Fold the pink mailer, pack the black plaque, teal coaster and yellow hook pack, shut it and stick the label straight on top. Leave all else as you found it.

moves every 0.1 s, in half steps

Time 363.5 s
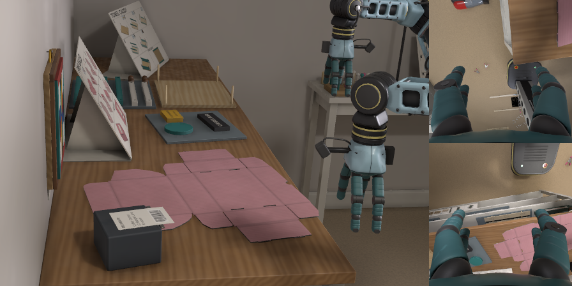C520 R593608683500600500500500400112t519434631i519566631m481566631r481434631e661562717 L574623515500600500500500600112t519566631i519434631m481434631r481566631e641561478

R502500499 L502500499
R502494499 L502494499
R502480499e500480500 L502478499e498480501
R502460499e500462500 L502460499e500462500
R502444501e500446500 L502444499e500446500
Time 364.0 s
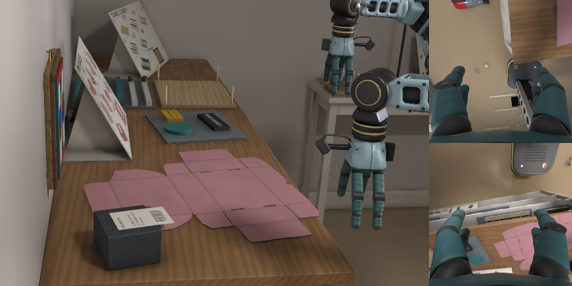C520 R593605683500600500500500400112t519434631i519566631m481566631r481434631e661560717 L574620515500600500500500600112t519566631i519434631m481434631r481566631e641559478

R504440501e500442500 L502442499e498442501
R504448499e500446500 L502448499e498444501
R502466499e498462501 L502466499e498460501
hold
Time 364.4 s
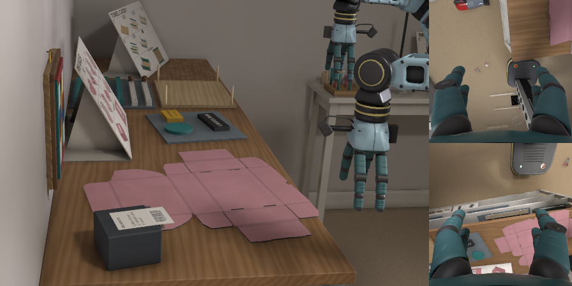C520 R593597683500600500500500400112t519434631i519566631m481566631r481434631e661551717 L574612515500600500500500600112t519566631i519434631m481434631r481566631e641551478

hold
hold
hold
hold
B503495502
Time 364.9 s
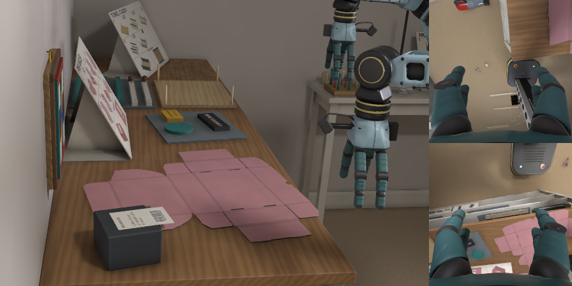C520 R593596683500600500500500400112t519434631i519566631m481566631r481434631e661551717 L574611515500600500500500600112t519566631i519434631m481434631r481566631e641550478

B509485507
B516473513
B523462518
B528453522
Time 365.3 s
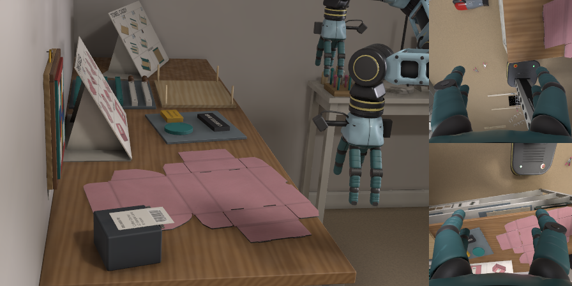C520 R585596689500600501503501400112t519434631i519566631m481566631r481434631e651551726 L571611521500600501497499600112t519566631i519434631m481434631r481566631e639549487

L498498507 B532448524
B533446525
B532448525
B529452523
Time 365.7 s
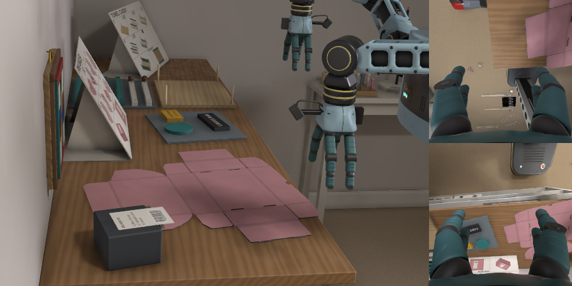C520 R564596705500600500511500401112t519434631i519566631m481566631r481434631e628550746 L562611536500600500490500599112t519566631i519434631m481434631r481566631e633550506

B525460519
B518470514
B511482508
hold
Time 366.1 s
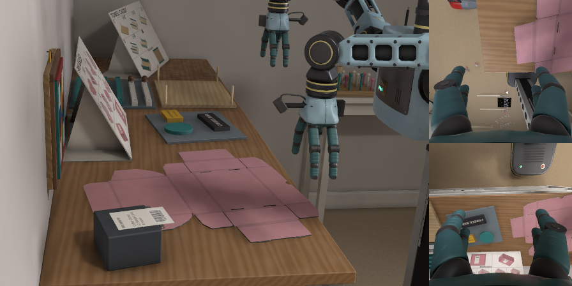C520 R551597714500600500515500401112t519434631i519566631m481566631r481434631e614550757 L556611545500600500485500599112t519566631i519434631m481434631r481566631e629550518

hold
hold
hold
hold
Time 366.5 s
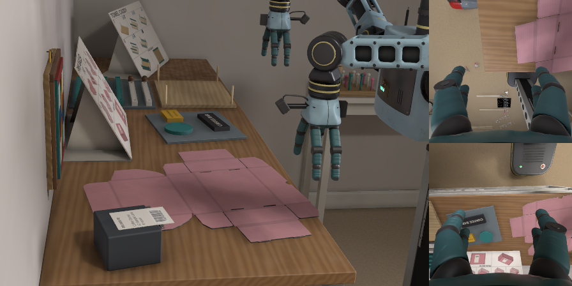C520 R552596713500600500515500401112t519434631i519566631m481566631r481434631e613551757 L557611544500600500485500599112t519566631i519434631m481434631r481566631e629550518

hold
hold
hold
hold
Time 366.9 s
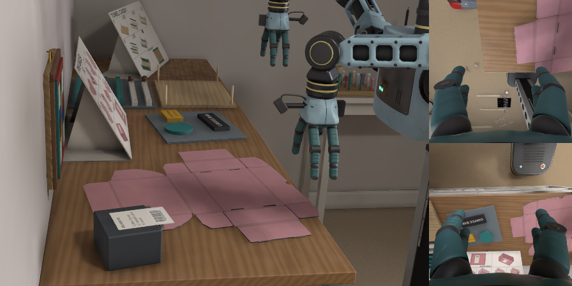C520 R551596713500600500515500401112t519434631i519566631m481566631r481434631e613551757 L557611544500600500485500599112t519566631i519434631m481434631r481566631e629550518

L503498497500498500500
L504498493501492502500
L506498484501484502500
L511498472503474503500e525510491
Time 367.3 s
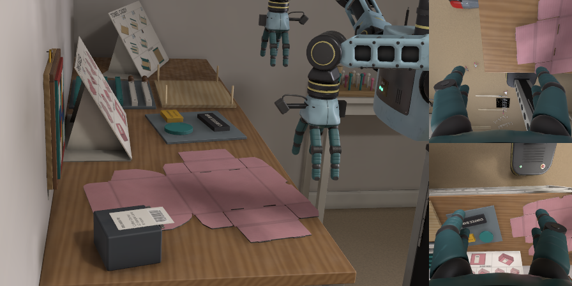C520 R551596713500600500515500401112t519434631i519566631m481566631r481434631e613551757 L557611543500600500482500598112t519566631i519434631m481434631r481566631e630550517

L516498460505462505500e534514489
L523500453510450506500e546522486
L525504452512442507500e551534482
L527510454516434506500e553548480
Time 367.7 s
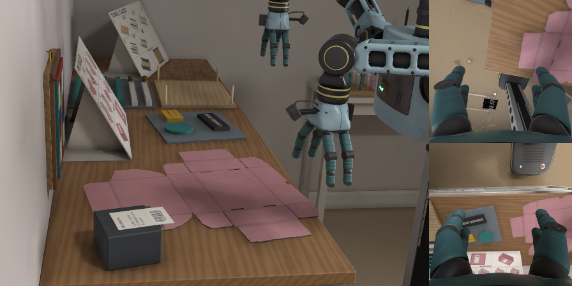C520 R551596713500600500515500401112t519434631i519566631m481566631r481434631e613551757 L560611537496600505459494591112t519566631i519434631m481434631r481566631e636554515

L525518462520428505500e551558480
L520526474526426504500
L513534493531426500500e532580481
L502540514534428497500e518588483
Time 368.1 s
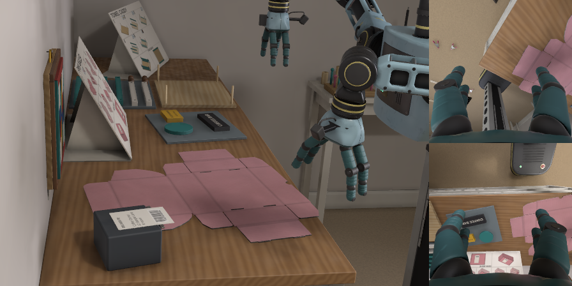C520 R551596713500600500515500401112t519434631i519566631m481566631r481434631e613551757 L563614532489598515428482567112t519566631i519434631m481434631r481566631e644565512

L490542540537434492500e496592485
L478540566537440490500e477596490
Re500500500 L466534590534448487500e453594494
L458526608531454484500e434584499
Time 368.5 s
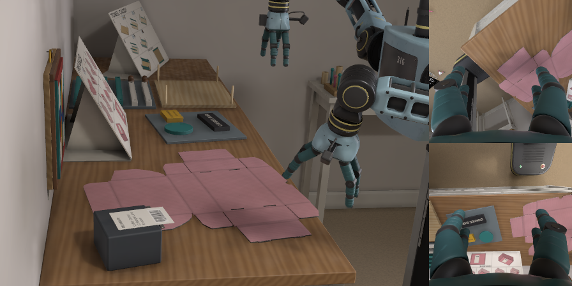C520 R551596713500600500515500401112t519434631i519566631m481566631r481434631e613551757 L560621540486594530409476533112t519566631i519434631m481434631r481566631e642579510

L450514625525462483500e414562504
L450504638516468481500e397540511
L454492638506474482500e391518517
L463486632495478483500e384494524
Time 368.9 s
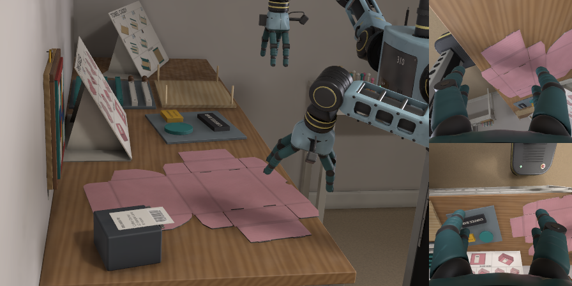C520 R551596713500600500515500401112t519434631i519566631m481566631r481434631e613551757 L552623560489592538402483513112t519566631i519434631m481434631r481566631e628588511

L470482620488480485500e393474526
L478480605480480489500e400456531
Re498498499 L484480587473478493500e410442534
L489482567468478498500e423434537
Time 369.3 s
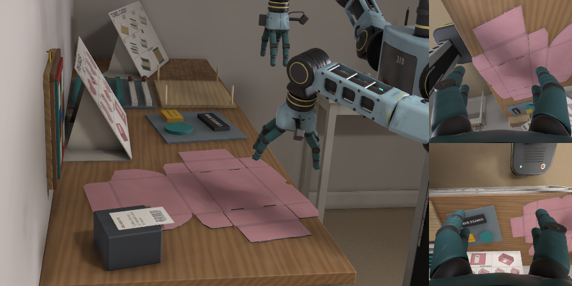C520 R551596713500600500515500401112t519434631i519566631m481566631r481434631e613550757 L547620577493596528400491503112t519566631i519434631m481434631r481566631e611582516

L490484548467476500500e439426535
L492484531468476504500e450428536
L492484519470478506500e463430533
L494486510474480505500e472442528
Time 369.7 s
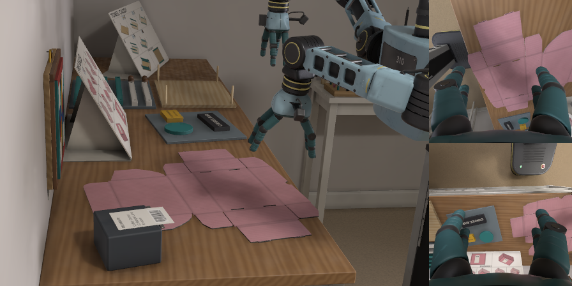C520 R551596713500600500515500401112t519434631i519566631m481566631r481434631e613551757 L546618584490599510401490492112t519566631i519434631m481434631r481566631e602571521

L497488503479484506500e479454524
L498492499485488504500e486466518
L499494498489492505500
hold
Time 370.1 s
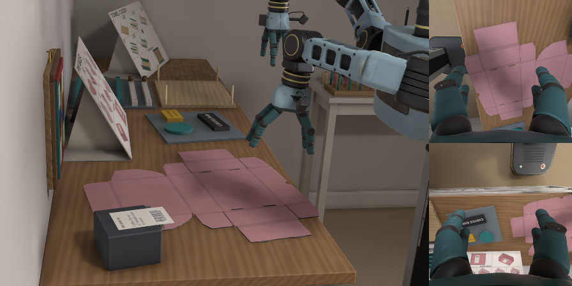C520 R551596713500600500515500401112t519434631i519566631m481566631r481434631e613551757 L545617584487599499402487485112t519566631i519434631m481434631r481566631e600565524

hold
L501498498500500500500
hold
hold
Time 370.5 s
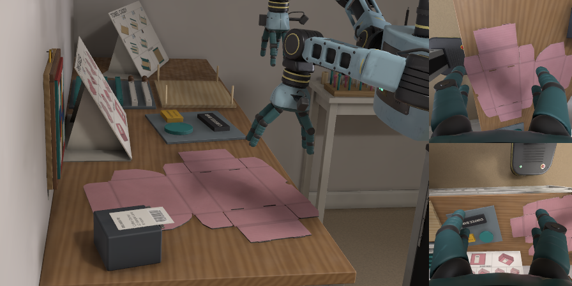C520 R551596713500600500515500401112t519434631i519566631m481566631r481434631e613551757 L545616584486599498402486485112t519566631i519434631m481434631r481566631e600564525

L502500499
hold
hold
L504498499
hold
L504498499
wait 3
R501502502498500501500
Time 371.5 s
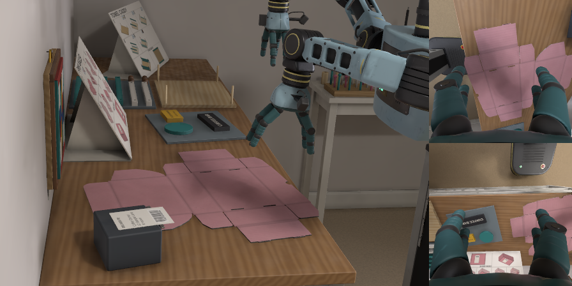C520 R551596713500600500515500401112t519434631i519566631m481566631r481434631e613551757 L545616584486599498402486485112t519566631i519434631m481434631r481566631e600565524

R499506504494498502500
R496514507488494503500
R492522508481488505500
R487532506474482505500
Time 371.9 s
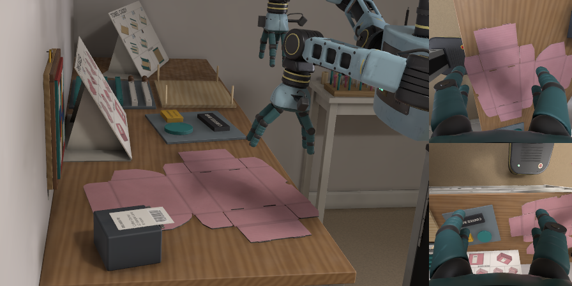C520 R550598714499600495517495402112t519434631i519566631m481566631r481434631e614555759 L545616583486599498402486485112t519566631i519434631m481434631r481566631e600565524

R482540494471476508500e492584525
R475548478467466509500e477596521
R469554452468456511500e454606514
R462556425469442515500e435604503
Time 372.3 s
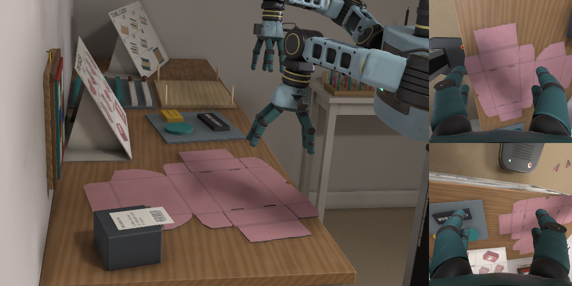C520 R546605712497597477533479408112t519434631i519566631m481566631r481434631e612569762 L545616584486599498402486485112t519566631i519434631m481434631r481566631e600565524

R458552397474432517500e412596488 Le499502502
R458544373480422520500e393580472 Le498504501
R462534355490414523500e380554459
R470526347501408529500e371522443
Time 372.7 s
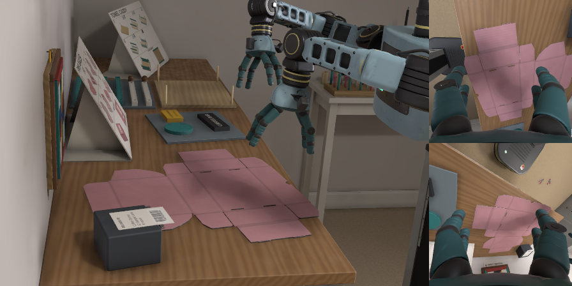C520 R539613694501593464568473431112t519434631i519566631m481566631r481434631e597583759 L545616584486599498402486485112t519566631i519434631m481434631r481566631e599565524

R478518348511406532500e375494434 L503500497
R484512363521408534500e385466425 Le500500500
R490508383528414534500e398444421
R490506409534422534500e418430426
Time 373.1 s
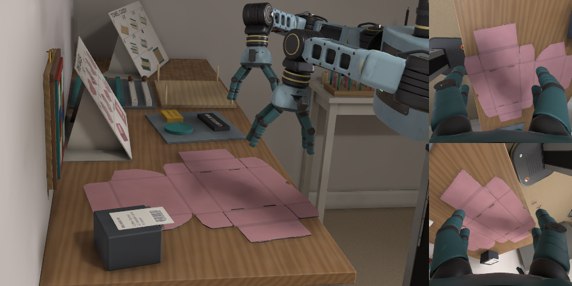C520 R536616672501596473596491472112t519434631i519566631m481566631r481434631e578580748 L545617583486599498402486485112t519566631i519434631m481434631r481566631e600565524

R490504432536434534500e435426428
R488500456537444530500e455424440
R488498472533458524500e468434449
R488498487526468520500e481444460
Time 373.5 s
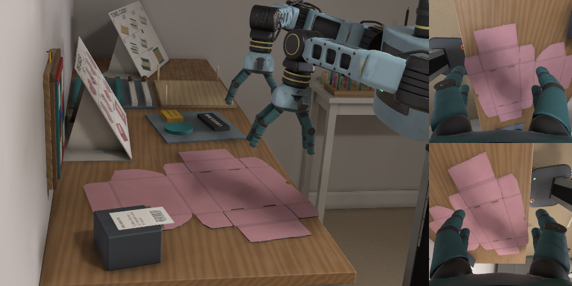C520 R534617663492599491599509506112t519434631i519566631m481566631r481434631e569569738 L545617583486599498402486485112t519566631i519434631m481434631r481566631e600565524

R492498494518480514500
hold
hold
hold
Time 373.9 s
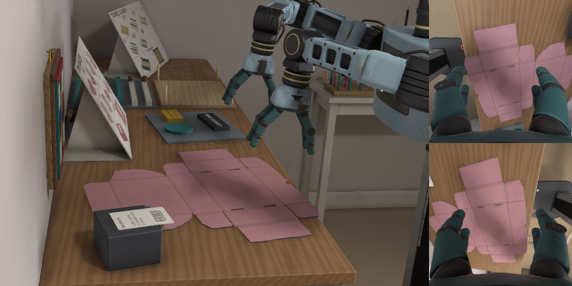C520 R532617663486599498598514515112t519434631i519566631m481566631r481434631e568564735 L545617583486599498402486485112t519566631i519434631m481434631r481566631e600565524

hold
hold
hold
R504498499
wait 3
R468512504499498504500t500505500i500495500m500495500r500505500 L481514484499498502500t500495500i500505500m500505500r500495500
R431526506499494511500 L460528467500494506500
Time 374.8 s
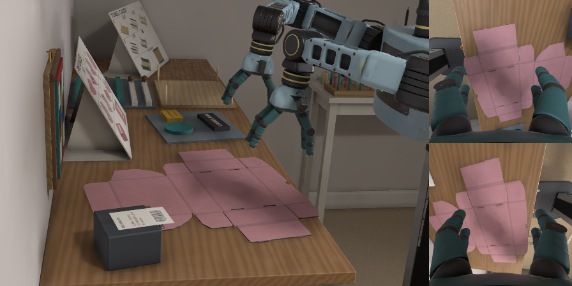C520 R531617663485599498598515516111t519437631i519564631m481564631r481436631e568564735 L544617582486599498402486484111t519564631i519436631m481436631r481564631e600565524

R389540509498490517500t500505500 L437544448501490510500t500495500i500505500m500505500r500495500
R360548510499488521500t500504500i500496500m500496500r500504500 L421552436501488512500t500496500i500505500m500505500r500495500e499520496
R342556513500486525500t500504501i500494502m500494502r500506502 L410558427500486515500t500496501i500506502m500506502r500494502
R332560515499486527500t500512502i500481503m500481503r500519503 L404562420500486515500t500488502i500519503m500519503r500481503
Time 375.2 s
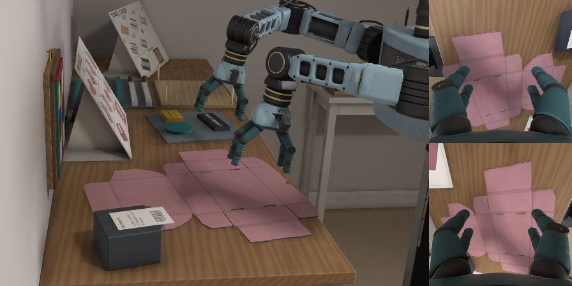C520 R509625664477597496595524522100t519442632i519558632m481558632r481442632e564568731 L531626573481598497404481478100t519558632i519442632m481442632r481558632e599568524

R330562516499486529500t500503501i500495501m500495501r500505501e466532449 L402566420500486516500t500496501i500506501m500506501r500494501
R332564515499486529500t500509501i500485501m500485501r500514501 L405568422500486516500t500490501i500515501m500515501r500485501
R344568514501488529500t500494498i500508497m500508497r500491497 L413572428500486516500t500506498i500491497m500491497r500509497
R363570514501488527500 L422574434500488515500i500491498m500491498r500509498
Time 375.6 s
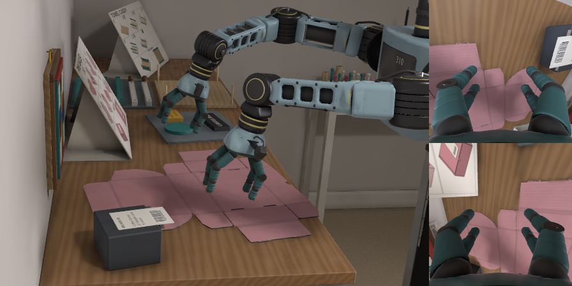C520 R482635666465593493589535528086t519447632i519549633m481549633r481450633e559574722 L516636561474597496408474471086t519553632i519451633m481451633r481549633e597573525

R393572512502492522500 L439576448499492513500
R424572510500494516500i500506499m500506499r500495499 L457576464498494509500
R456576505501496512500 L476578479500496506500
R480576503 L489578490
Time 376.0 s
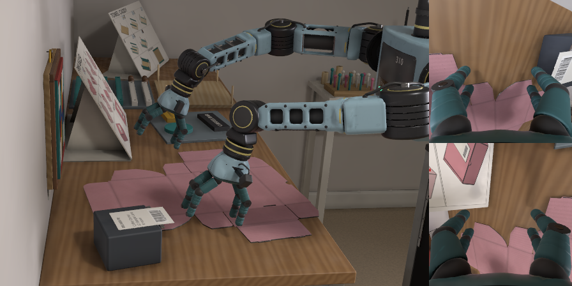C520 R470647667458591493585542532099t519442631i519558631m481558631r481442631e555581714 L509649555471596495410471468099t519558631i519443631m481443631r481557631e594579527

R494564502 L497566497
R502548501 L502548501
R509528504 L509526504
R520512507500502500500 L519512508
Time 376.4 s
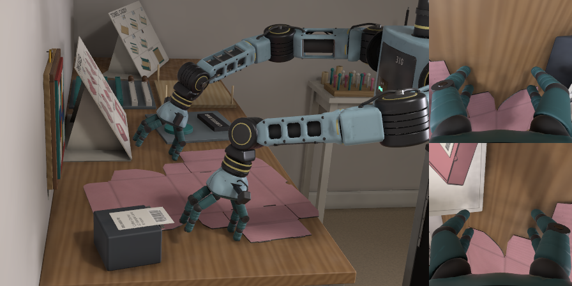C520 R470654667457590493584543532100t519442631i519558631m481557631r481442631e555585713 L509656555470595495410470467098t519558631i519444632m481442631r481558631e593582528

R541508520497506497500 L520506513499506502500
R556508533496510493500 L519504518495512503500i500496499
R565508541495514489500m500506499 L508504521493516504500i500493498
R565508543494518487500m500508498 L497502521493518504500i500491498
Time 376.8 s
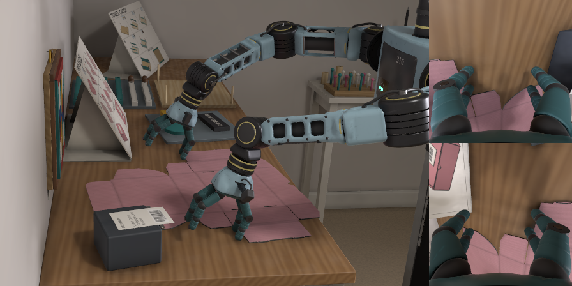C520 R478655671460591493588541526099t519442631i519557631m481553632r481442631e557584720 L511656557469595494409468474094t519558631i519448632m481442631r481558631e594582527

R563508541494520485500m500509498 L489502521493520504500i500490498
R560508538496520485500m500509498 L487502522495518503500i500491498
R551506528497514488500m500508498 L490502517495514503500i500492498
R540504518m500507498 L497502511
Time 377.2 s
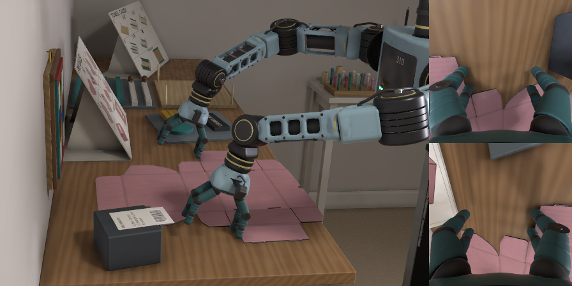C520 R486655677465594494592535516099t519442631i519557631m481558631r481442631e561583728 L509656560468594494407467484103t519558631i519439630m481441631r481558631e592582528

R530502511m500507498 L503502505
R520498505 L505498505i500502501m500501500e500492500
R511484501m500504499 L501486504i500504501
R501472496i500502499m500502499 L500470506t500493501i500509502m500506500r500495500
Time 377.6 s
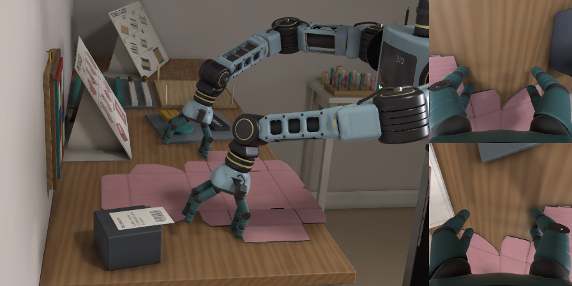C520 R489655678466594494593534516099t519442631i519558631m481563630r481442631e562583730 L509655560467594494407466484103t519558631i519439630m481443631r481558631e592581528

R495468483i500501500m500498501 L511462520t500487500i500514501m500512500r500489500
R496476468499500498500m500495501 L533462537501500504500i500513501m500512500
R498486445501500496500 L564470564t500489500i500512500m500511500r500489500
R501490425502500493500 L593474587500500506500t500488500i500511500m500511500r500489500
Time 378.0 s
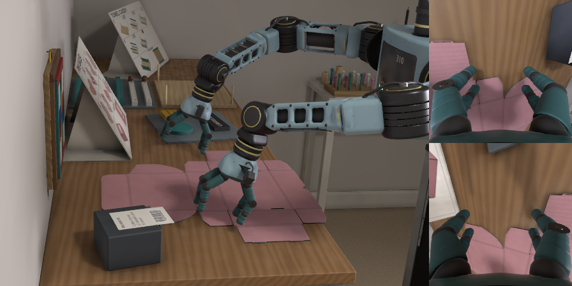C520 R488651672468595494593533516100t519442631i519559631m481559631r481442631e561581728 L514649567465594494408465484074t519544631i519453631m481455631r481546632e594579527

R506492405502500491500 L620478609500500506500t500488500i500511500m500512500r500489500
R507494393501500489500e463496408 L636482623500500506500t500495500i500511500m500511500r500489500e502484499
R509496386501500489500e469498399 L641488626500500506500t500495500i500504500m500505500r500496500
R509496386501500489500 L636492623500500506500i500505500m500504500r500496500
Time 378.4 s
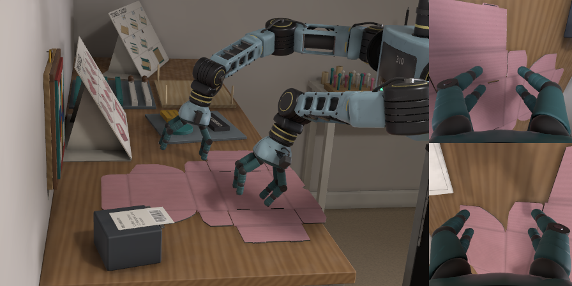C520 R489651656474596496595527516100t519442631i519559631m481558631r481442631e556581715 L534647585461592493410460484056t519535631i519463631m481465631r481536632e595576526

R511494392501500489500 L625498614500500506500t500498500m500503500
R511496402502500491500 L616502608499500504500t500492499i500513498m500513498r500487498
R511496423500500494500 L611508605499500504500t500497499i500503499m500503499r500496499
R508498444501500496500 L606514604500502506500t500501500m500499500r500499500
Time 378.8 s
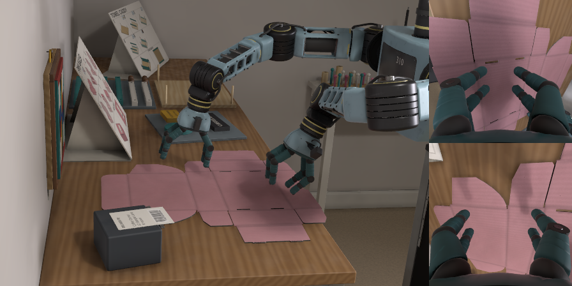C520 R490650641479598496596522516100t519442631i519558631m481558631r481442631e553582700 L552647602458590492411457484043t519529630i519470631m481472630r481529631e588577532

R506498469 L601518601500502506500e431524593
L595518595500502506500e437528599
R503500495 L584516583499500504500m500498500r500502500e445524597
R502500499 L570514568499500504500i500499501
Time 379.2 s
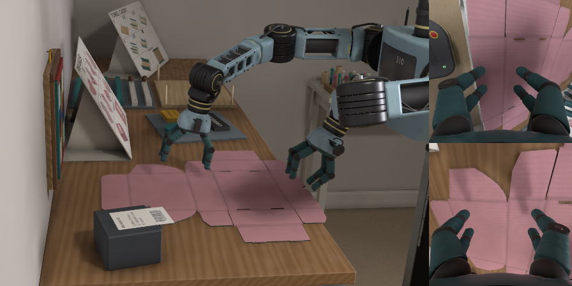C520 R491650638480598497596521516100t519442631i519558631m481558631r481442631e553582696 L566650617454589492413454485049t519533631i519468630m481468631r481533631e578581547

L547508545
hold
hold
hold
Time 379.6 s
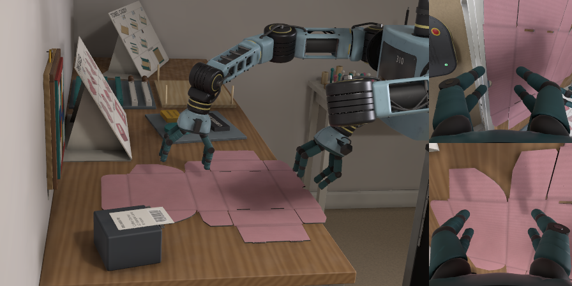C520 R491650638479598497596521516100t519442631i519558631m481558631r481442631e553582695 L570651621454588492413453485050t519533631i519467631m481467631r481533631e575584555

hold
R505506497 L503522497
R507516494 L502544493
R508524492 L504560491
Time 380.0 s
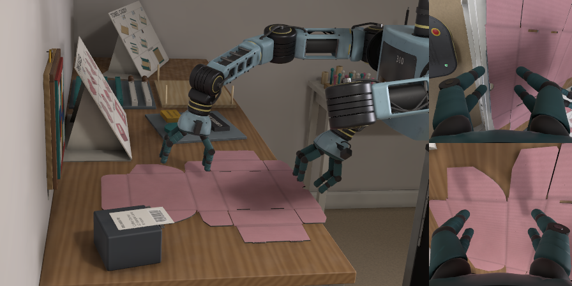C520 R491652637479598497596521516100t519442631i519558631m481558631r481442631e553582695 L570655620454588492413453485050t519533631i519467631m481467631r481533631e575585555

R508528492 L502558491
R507528494 L496544493
R506524498 L486526493
R504520501 L478512495
